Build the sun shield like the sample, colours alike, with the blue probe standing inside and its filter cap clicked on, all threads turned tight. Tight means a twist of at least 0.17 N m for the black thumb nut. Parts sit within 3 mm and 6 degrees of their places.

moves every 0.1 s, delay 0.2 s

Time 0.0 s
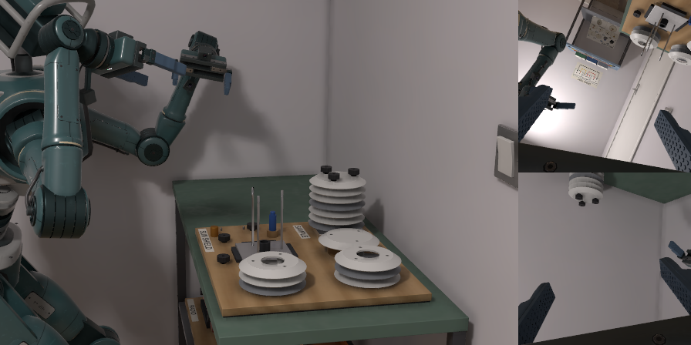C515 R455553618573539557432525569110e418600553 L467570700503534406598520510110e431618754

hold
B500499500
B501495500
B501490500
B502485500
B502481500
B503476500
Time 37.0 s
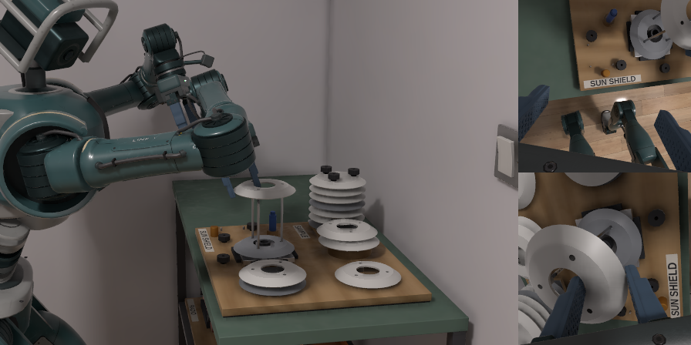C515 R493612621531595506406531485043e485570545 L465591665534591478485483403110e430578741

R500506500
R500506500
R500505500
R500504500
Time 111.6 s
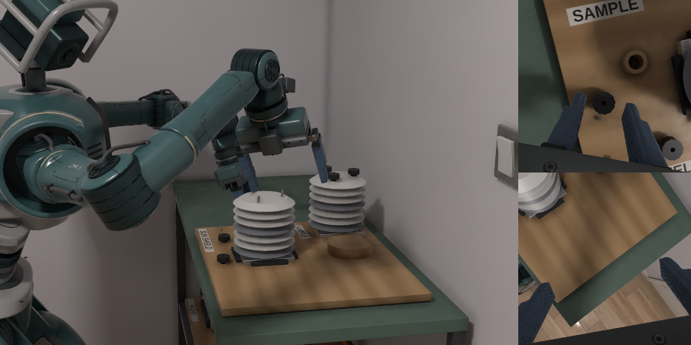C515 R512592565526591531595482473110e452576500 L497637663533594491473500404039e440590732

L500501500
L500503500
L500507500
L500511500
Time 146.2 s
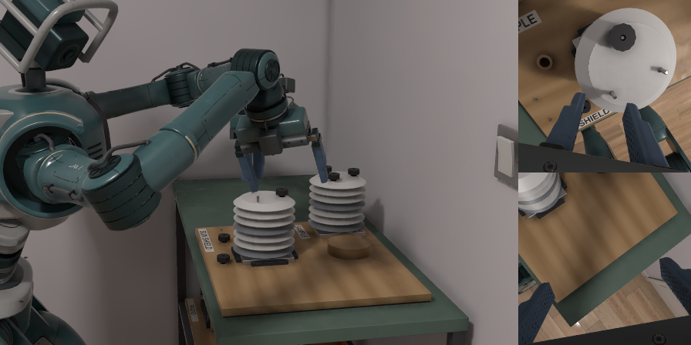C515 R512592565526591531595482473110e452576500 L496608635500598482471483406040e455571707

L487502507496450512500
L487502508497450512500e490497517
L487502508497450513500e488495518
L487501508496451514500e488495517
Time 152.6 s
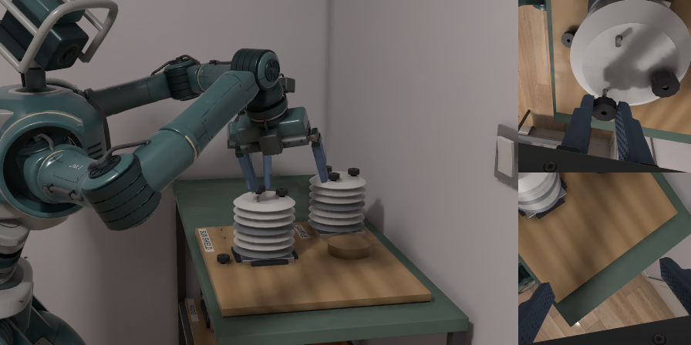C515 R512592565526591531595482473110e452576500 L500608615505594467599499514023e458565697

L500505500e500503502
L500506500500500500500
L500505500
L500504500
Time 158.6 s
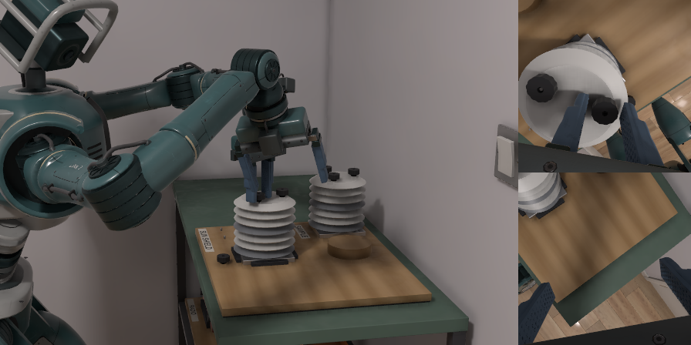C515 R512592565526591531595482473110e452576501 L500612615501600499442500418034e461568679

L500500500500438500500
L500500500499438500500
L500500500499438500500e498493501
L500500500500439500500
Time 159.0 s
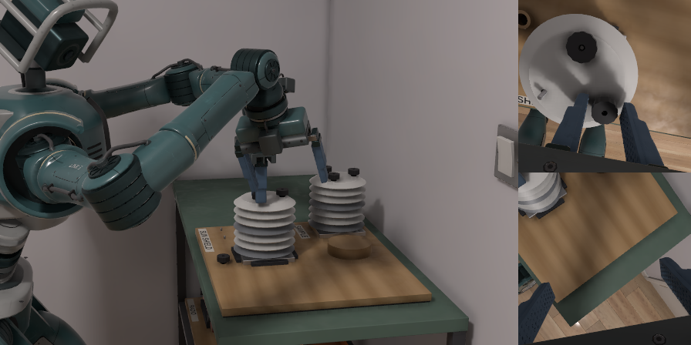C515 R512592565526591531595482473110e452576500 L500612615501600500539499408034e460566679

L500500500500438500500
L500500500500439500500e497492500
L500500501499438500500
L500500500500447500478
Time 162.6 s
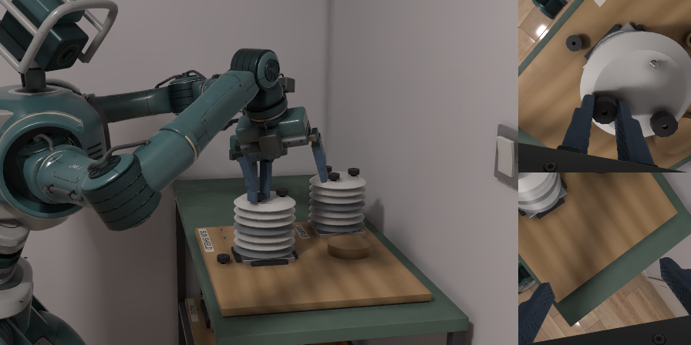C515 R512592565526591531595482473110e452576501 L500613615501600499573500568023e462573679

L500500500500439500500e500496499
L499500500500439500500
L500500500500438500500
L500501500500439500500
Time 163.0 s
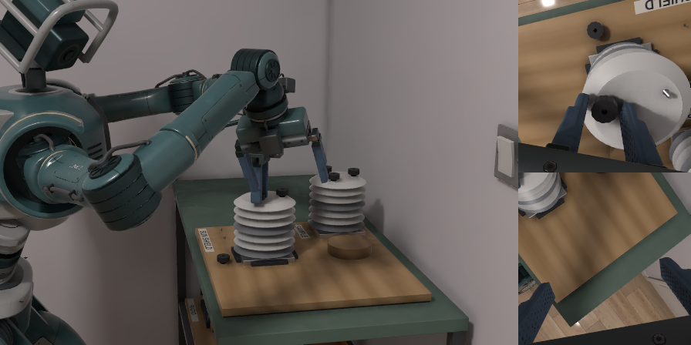C515 R512592565526591531595482473110e452576501 L500612615501600500504500600034e462572679

L500500500500439500500e499496500
L499500500500439500500
L500500500499438500500
L500500500499439500500e499495502
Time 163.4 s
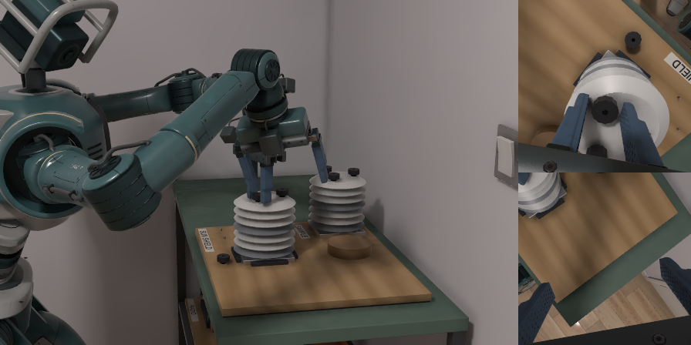C515 R512592565526591531595482473110e452577501 L500613615501600500425501566034e461571679

L500500500500439500500
L500500500500439500500
L500501500500439500500
L500500500499439500500e499495501
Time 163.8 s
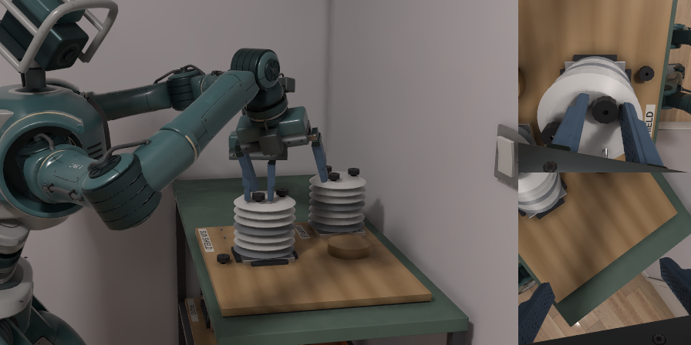C515 R512592565526591531595482473110e452576500 L500613615502600500401501483034e461569679

L500500500499439500500
L500499500499439500500
L500500500500439501500e499495498
L500500501500438501500
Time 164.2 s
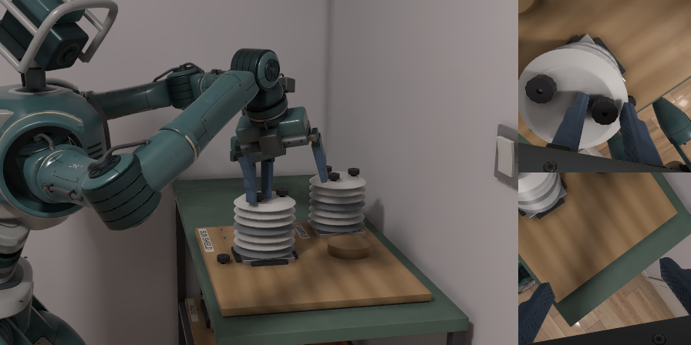C515 R512592565526591531595482473110e452576500 L500613615502600500441501419034e461568679

L500500500500439500500
L500500500500439500500e498495501
L500500500499439500500
L500500500500438500500
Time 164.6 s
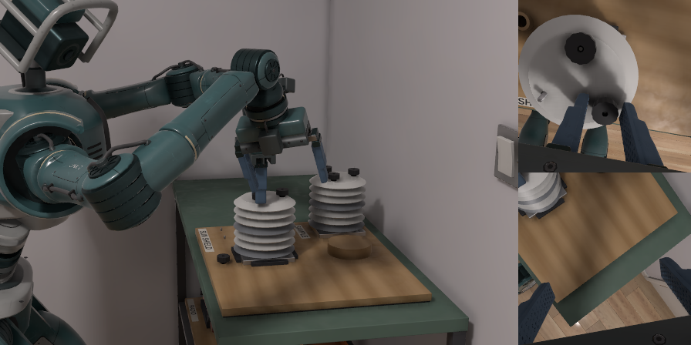C515 R512592565526591531595482473110e452576500 L500613615501600500525500403034e461567679

L500500500500439500500e497491500
L500500500500439500500
L500500500500439499500
L500500500500447500478
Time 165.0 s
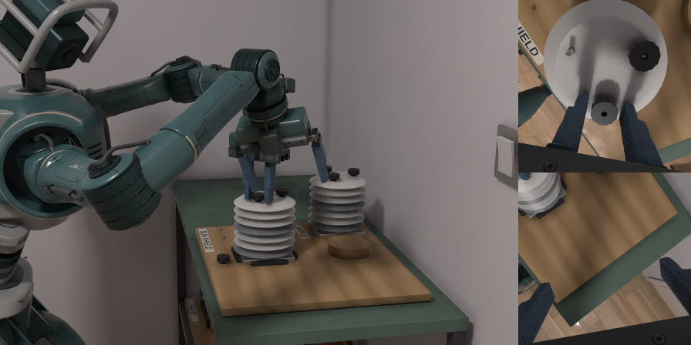C515 R512592565526591531595482473110e452576500 L500613615501600500595499469034e460563679

L500500500500488500500
L500500500500533500500e500501501
L501500500500557500500
L501500500500561500500
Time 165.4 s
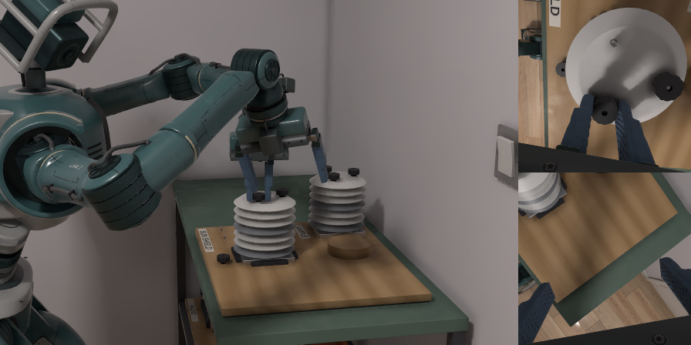C515 R512592565526591531595482473110e452576500 L500613615501600500600499499024e459562678

L500500500500561500500
L500500500500562500500e501505501
L500500500500562500500
L500500500500561500500
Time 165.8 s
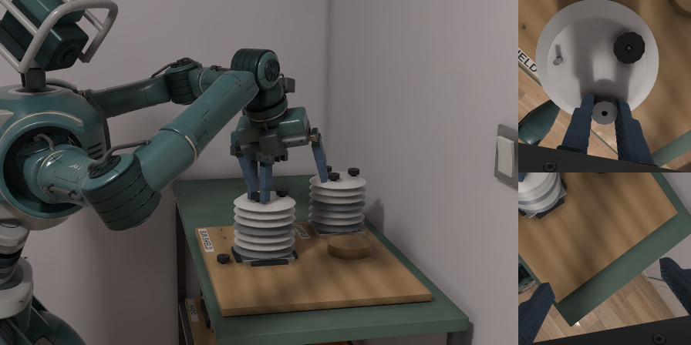C515 R512592565526591531595482473110e452576500 L500613615501600500563499422023e460565679

L500500500500561500500e501504501
L500500500500562500500
L500500500500562500500
L500500500501561500500e500503500
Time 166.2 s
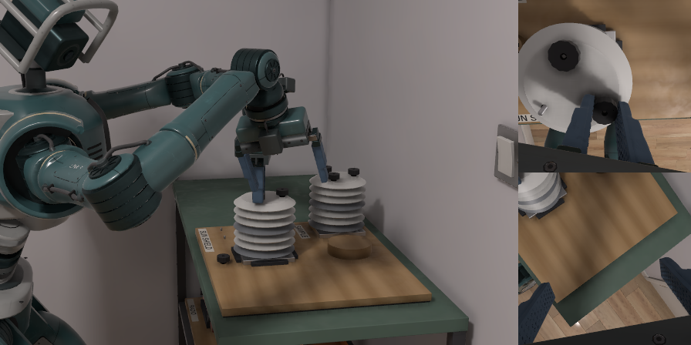C515 R512592565526591531595482473110e452576501 L500613615501600499468500405023e461567679

L500500501501562500500
L500500501501562500500
L501500501501562499500
L501500500500562499500e500502501
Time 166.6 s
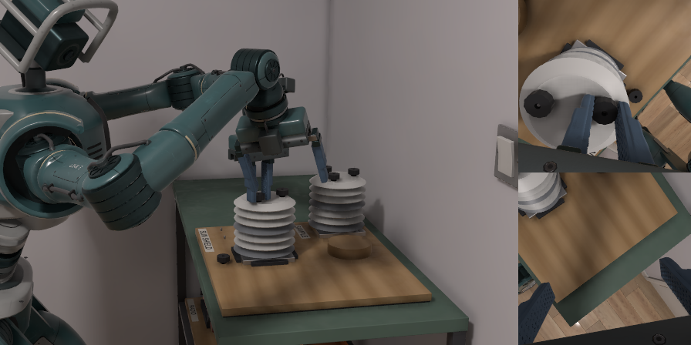C515 R512592565526591531595482473110e452576500 L500613615501600499406500465023e461570679

L501500500500562499500
L501500500501561499500
L501500500501561499500e500500499
L501500500500561499500
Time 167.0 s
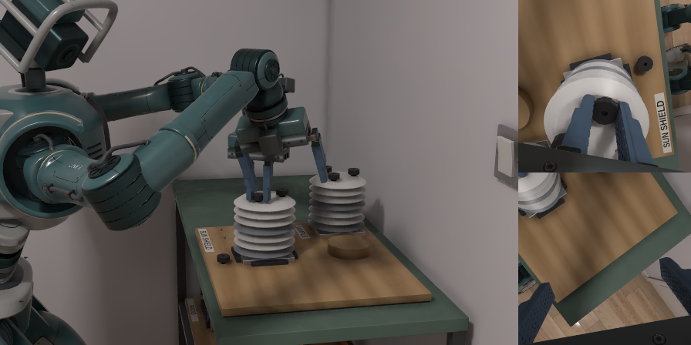C515 R512592565526591531595482473110e452576500 L500613615501600499409501541023e461571679

L501500500500562500500
L501500500500562500500
L501500500500562499500e500501501
L500501500500562499500
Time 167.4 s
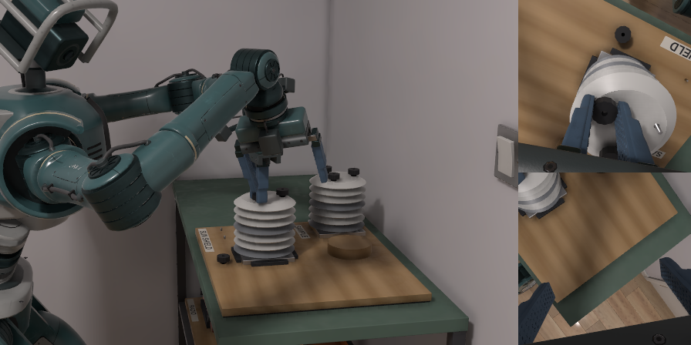C515 R512592565526591531595482473110e452576500 L500613615501600500474500597023e462572679

L501500500500562500500
L501500500500558500500e500502501
L501500500500537500500
L501500500500510500511
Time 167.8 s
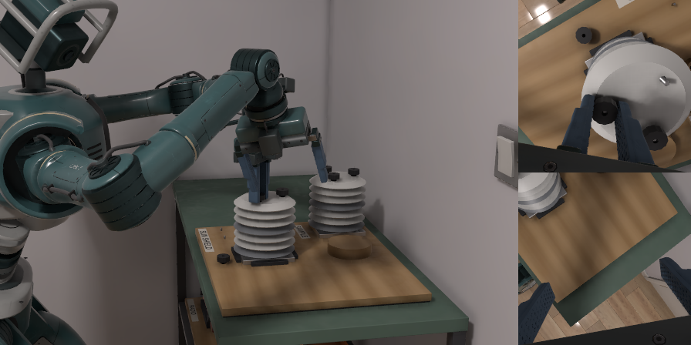C515 R512592565526591531595482473110e452576501 L500613615501600499567500575023e462573679

L501500500500478500500
L500500500500453500500
L499500499500440500500e499495500
L499500499500439500500
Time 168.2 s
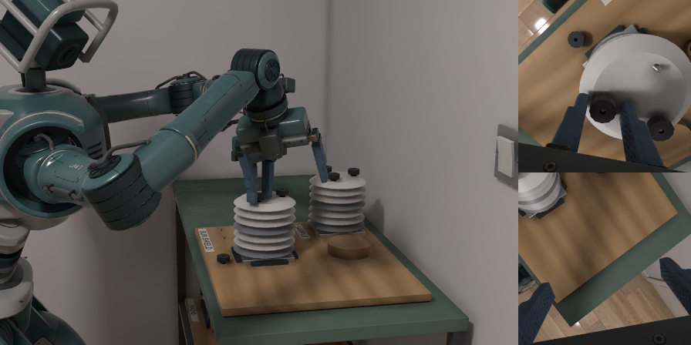C515 R512592565526591531595482473110e452576500 L500613616501600499549500587034e462573679

L500500500500439500500
L500501500500438500500
L500501500500438500500e499497501
L500500500500438500500
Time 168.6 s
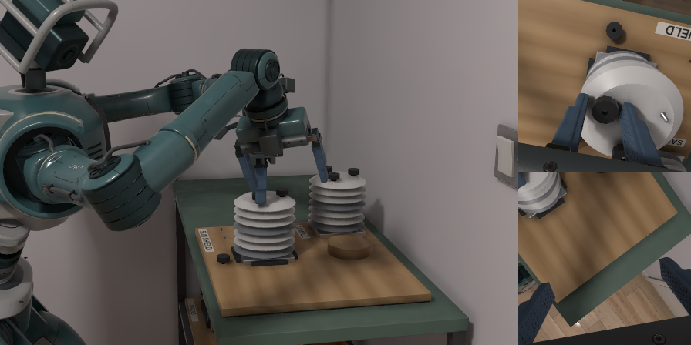C515 R512592565526591531595482473110e452576501 L500613615501600500474501597034e462572679

L500499500499438500500
L500500500499439500500e499496502
L500500500500438500500
L500500501500438501500
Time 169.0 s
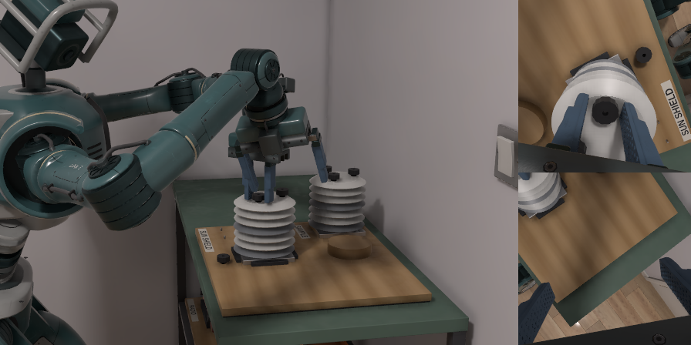C515 R512592565526591531595482473110e452576500 L500613615501600499405502530034e461571679

L500500500500438500500e499495499
L500500500500439500500
L500500500500438500500
L500500500499439500500e499496501
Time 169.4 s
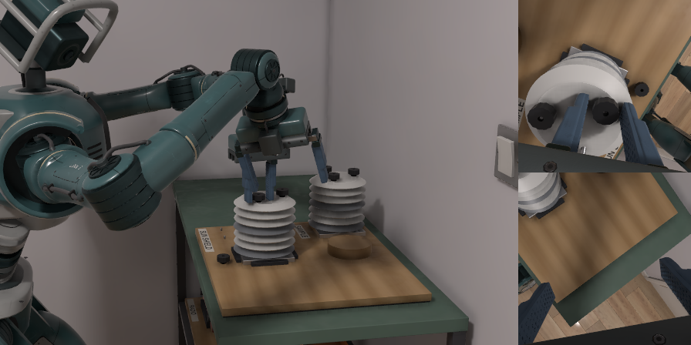C515 R512592565526591531595482473110e452576500 L500613615501600500411501454034e461569679

L500500500499438500500
L500500500500438500500
L500500500500438500500e499494499
L500500500500439500500
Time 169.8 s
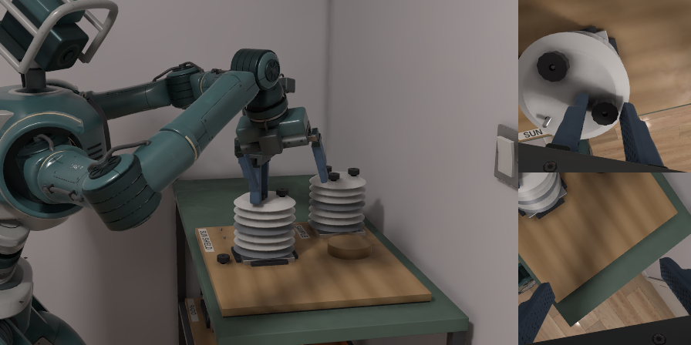C515 R512592565526591531595482473110e452577501 L500613615501600500481500402034e461568679

L500500500499439500500
L500501500499438500500e498494501
L500500501500438500500
L500499500500438500500
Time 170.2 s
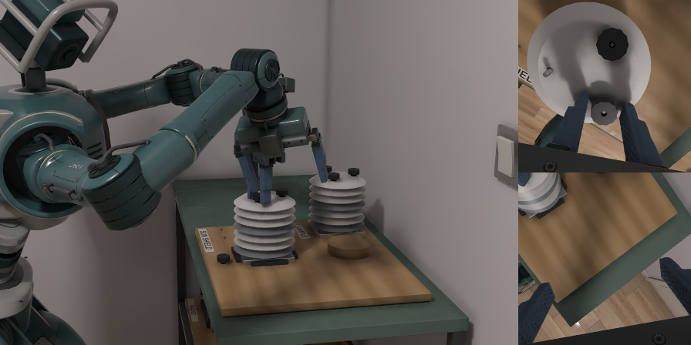C515 R512592565526591531595482473110e452576500 L500613615501600499563499423034e460566679

L500500500500439500500e498493499
L500500500500443500500
L500500500500463500500
hold
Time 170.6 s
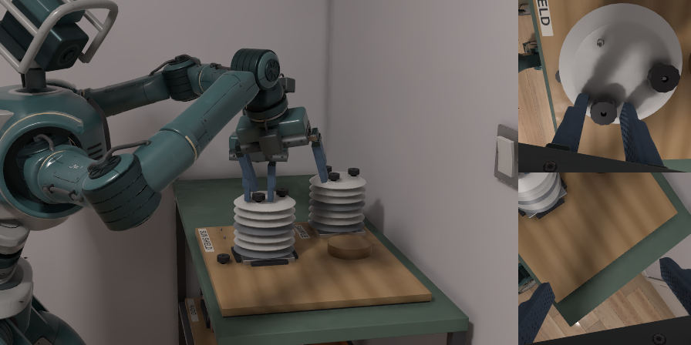C515 R512592565526591531595482473110e452576501 L500613615501600500599499510034e459562679

L500500500500498500500
hold
L500500500500504500478
L500500500500525500500
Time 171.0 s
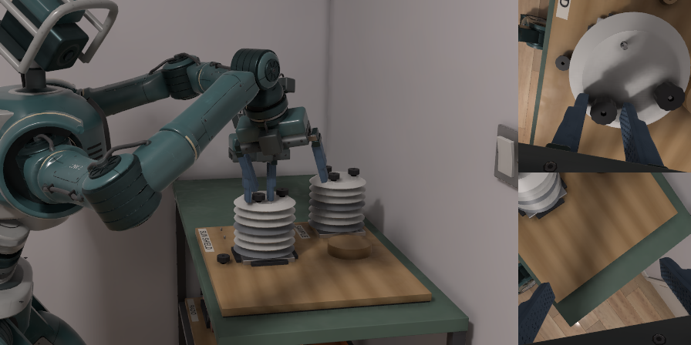C515 R512592565526591531595482473110e452576501 L500613615501600500597499523034e459562678

L500500500500547500500
L500500501500559500500e501504502
L501500501500561500500
L501500500500561500500
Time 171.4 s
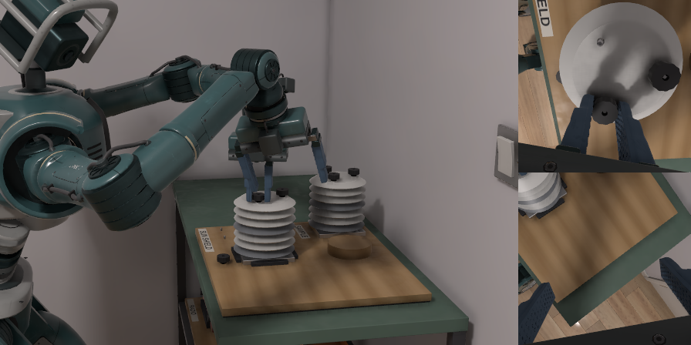C515 R512592565526591531595482473110e452576501 L500613615501600500598499478024e460564679

L501500500500561500500
L501500500500561500500e501504500
L501500500500561500500
L501500500500561500500
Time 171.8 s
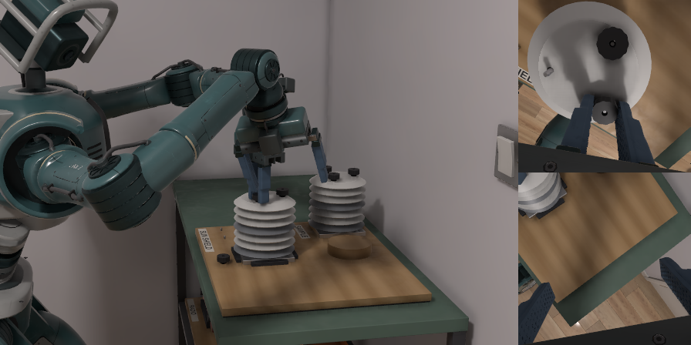C515 R512592565526591531595482473110e452576501 L500613615501600500535499406024e461567679

L500500500500561499500e501502500
L500500500500561499500
L501500500500561500500
L501500500501561500500
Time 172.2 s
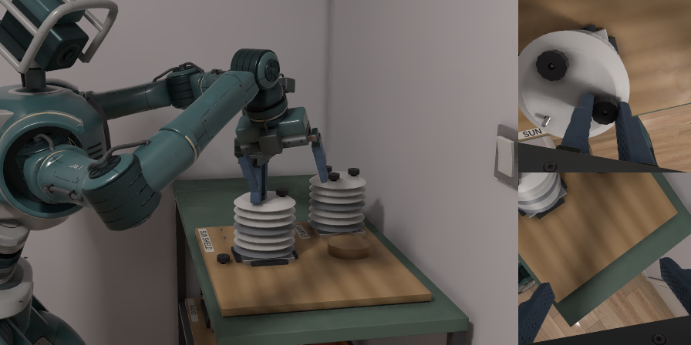C515 R512592565526591531595482473110e452576501 L500613615501600499449500414024e461568679

L501500500501561499500e501502498
L501500500501561499500
L501500500500562499500
L501500500500561499500e500501501
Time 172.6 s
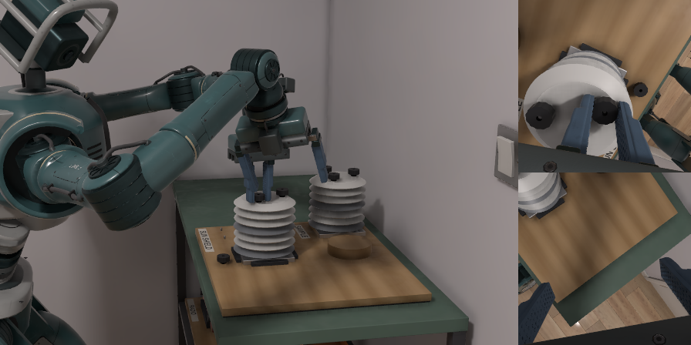C515 R512592565526591531595482473110e452576501 L500613615501600499401500485024e461570679

L501500500500561499500
L501500500500561499500
L501500500500561499500
L501500500500561499500e500501501
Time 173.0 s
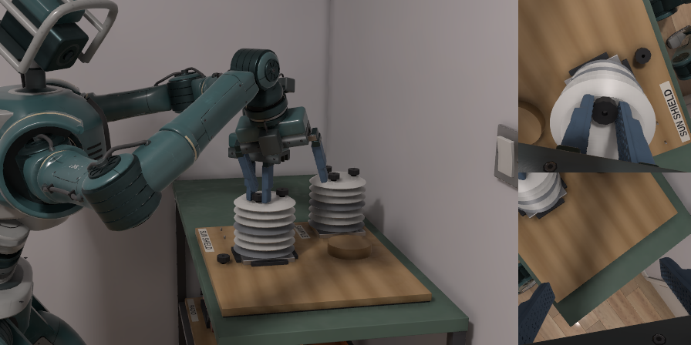C515 R512592565526591531595482473110e452576501 L500613615500600499419501558024e461571679

L501500500500561499500
L501500500500561499500
L501500500500562499500e500501501
L501500500500562499500
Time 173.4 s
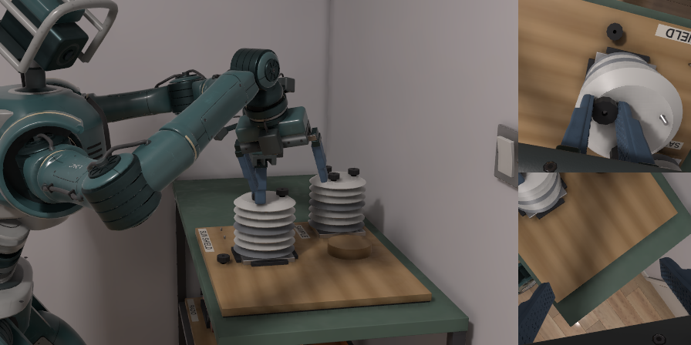C515 R512592565526591531595482473110e452576500 L500613615500600500504500600024e462573678

L501500500500557499500
L501500500500537500500
hold
hold
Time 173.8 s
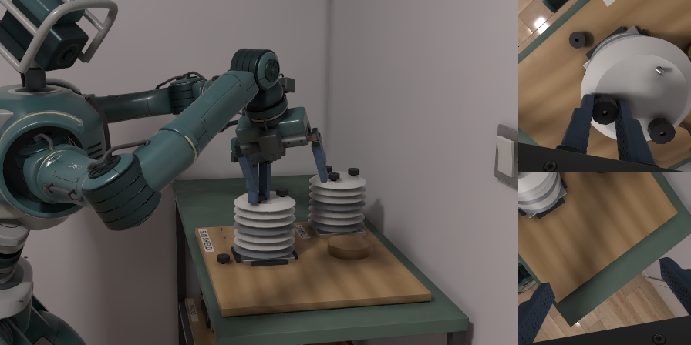C515 R512592565526591531595482473110e452576500 L500613615501600500570499572024e462573679

hold
L500500500500475499510e499497502
L500500500500450499500
L500500500499439500500
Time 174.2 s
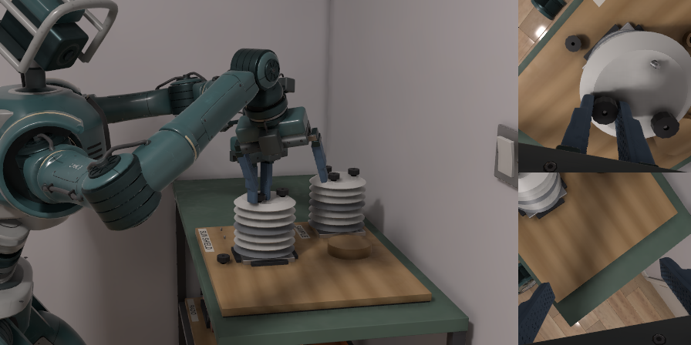C515 R512592565526591531595482473110e452576500 L500613615501600500564499577028e462573679

L500500500499438500500e500497501
L500501500500438500500
L500500500500438500500
L500500500500439500500e499497500
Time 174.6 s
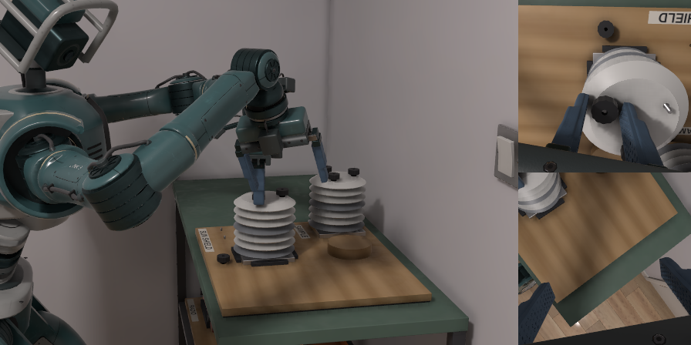C515 R512592565526591531595482473110e452576501 L500613615501600499492501600034e462573679

L500500500500438500500
L500500500499438500500e499494501
L499500500499438500500
L500500500500438500500
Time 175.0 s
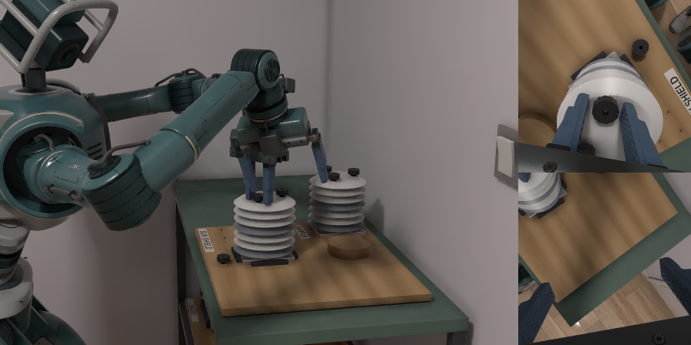C515 R512592565526591531595482473110e452576500 L500613615501600500411501546034e461571679

L500500500500438501500
L500500500499438500500e500497500
L499500500499438500500
L500500500500439500500e499494499
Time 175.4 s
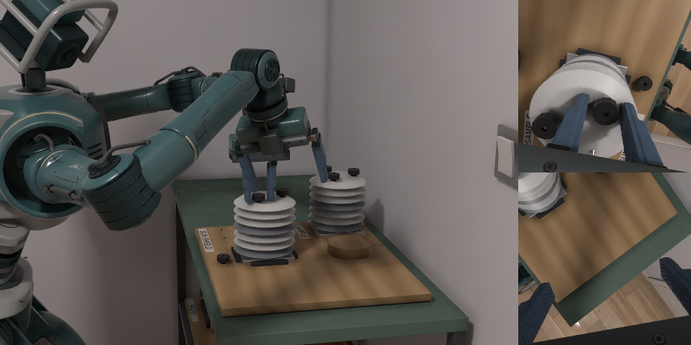C515 R512592565526591531595482473110e452576500 L500613615501600500405501470034e461570679

L500501500500439500500
L500500500500438500500
L500500501499438500500e499495501
L500500500499438500500
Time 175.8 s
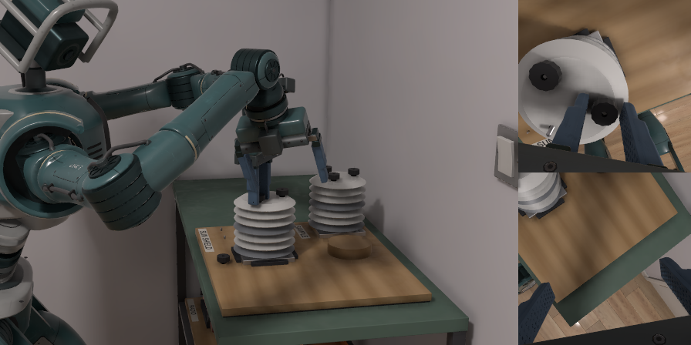C515 R512592565526591531595482473110e452576500 L500613615501600500463500407034e461568679

L500500500499439500500
L500500500500438500500e499494499
L500500500500442500500
L500499500500463500500
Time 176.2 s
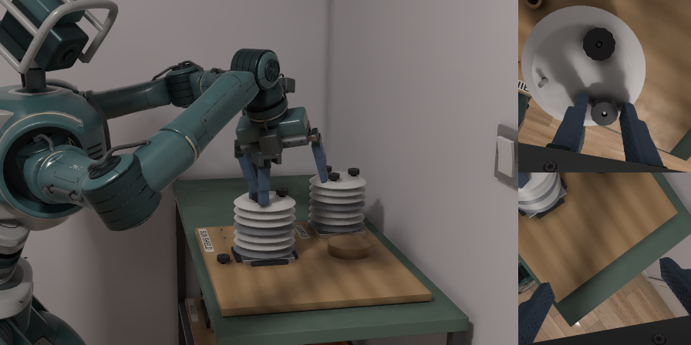C515 R512592565526591531595482473110e452576501 L500613615501600500559499419034e460566679

L500500500500485500500
hold
hold
L500500500500524500478
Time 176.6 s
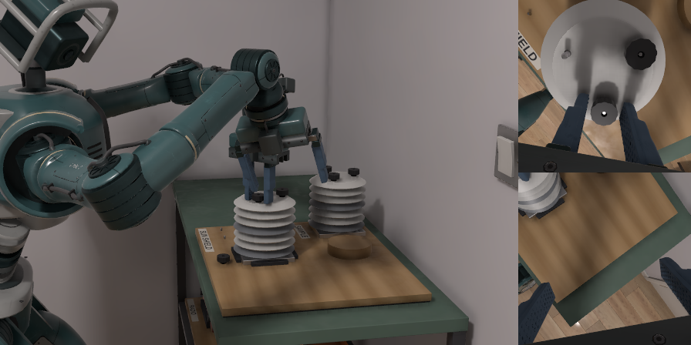C515 R512592565526591531595482473110e452576500 L500613615501600500583499444034e460565679

L500500500500547500500e500503502
L500500500500557500500
L500500500500557500500
L500500500500556500500e501504500
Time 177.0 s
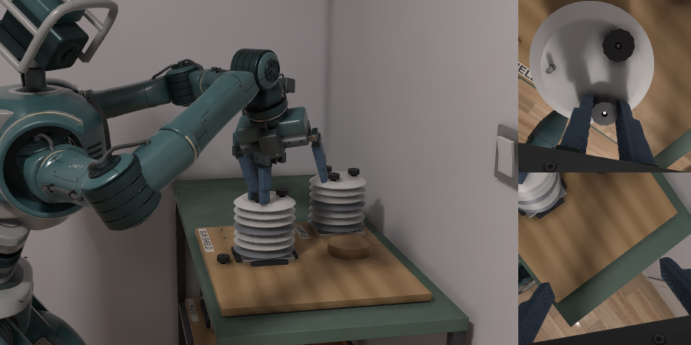C515 R512592565526591531595482473110e452576500 L500613615501600500552499414024e460566679

L500500500500557500500
L500500500500557500500
L500500500501557500500e501503498
L500500500501556500500
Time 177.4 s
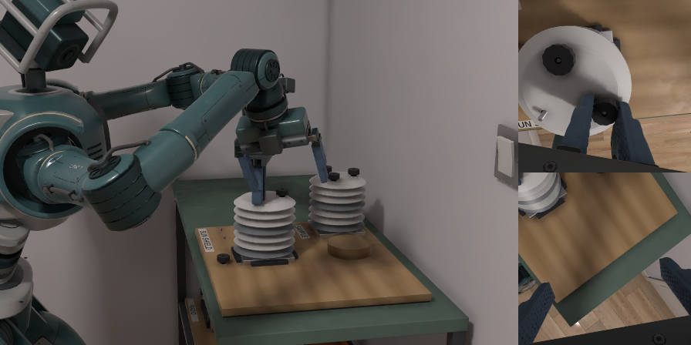C515 R512592565526591531595482473110e452576501 L500613615501600499462500407024e461569679

L500500501501557500500
L500500501501557500500e500502500
L500500501501557499500
L501500501501557499500
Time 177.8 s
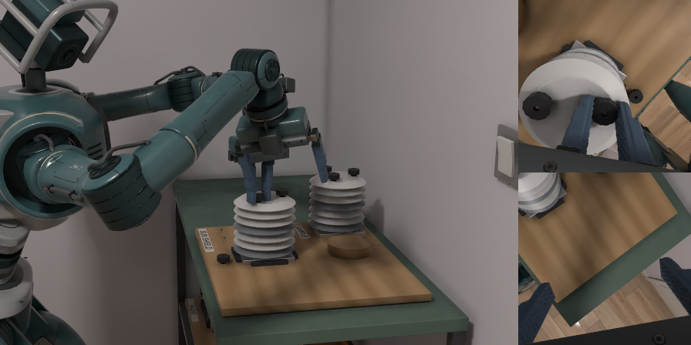C515 R512592565526591531595482473110e452576501 L500613615501600499411500455024e461570679

L501500501501557499500e501503499
L501500500500557499500
L501500500500555499500e500499500
L501500500500542499500
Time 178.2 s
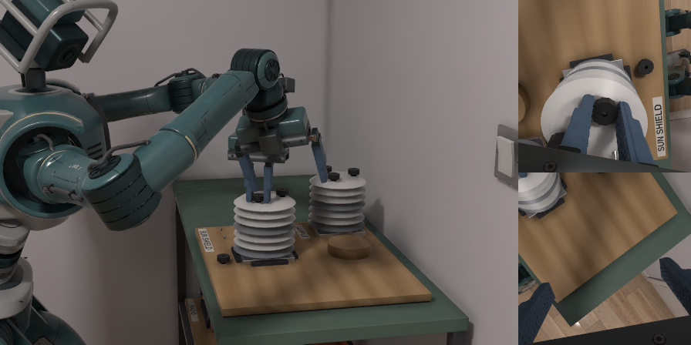C515 R512592565526591531595482473110e452576501 L500613615501600499406501534024e462571679

L501500500500528499500
L501500500500521499500
L501500500500519499500
L501500500500519499500
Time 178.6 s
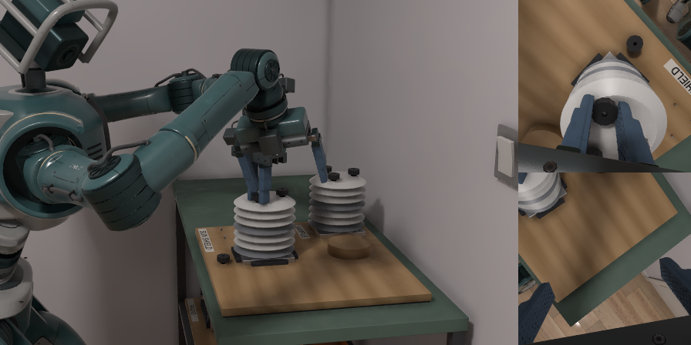C515 R512592565526591531595482473110e452576501 L500613615500600500438501578024e462572679

L500500500500499500500
hold
hold
hold
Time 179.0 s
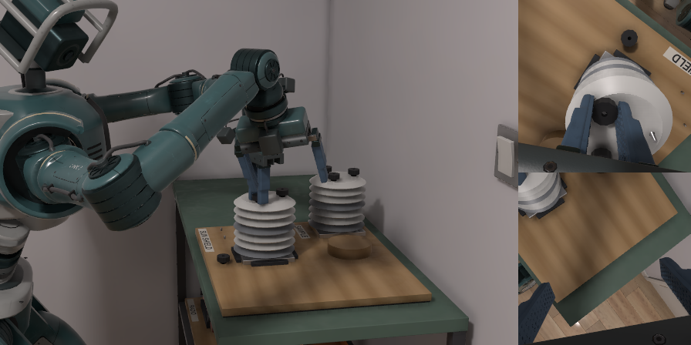C515 R512592565526591531595482473110e452576501 L500613615501600500446501584024e462572679

hold
L500500500500519500500
L500500500500536500500
L500500500500529500500
hold
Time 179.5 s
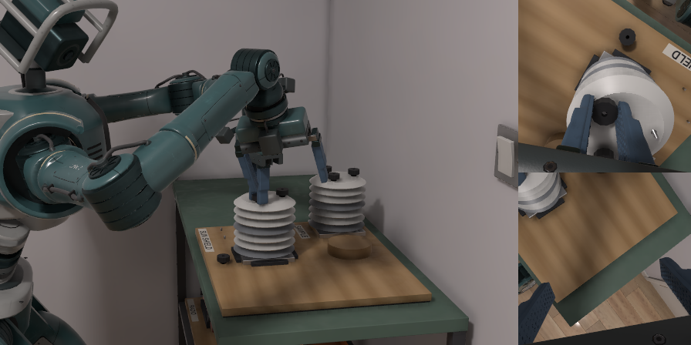C515 R512592565526591531595482473110e452576501 L500614615501600500468500595024e462573679

hold
hold
L500500500500520500500e500496499
L500500500500540500500
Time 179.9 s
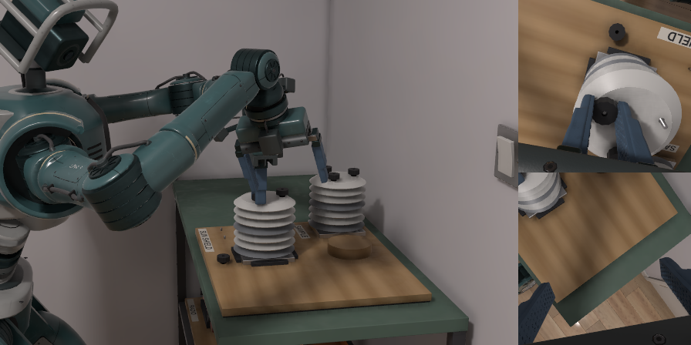C515 R512592565526591531595482473110e452576501 L500614615501600500478500597023e462573679

L500500500500550500500
L500500500500549500500
L500500500500487500500e500499500
hold
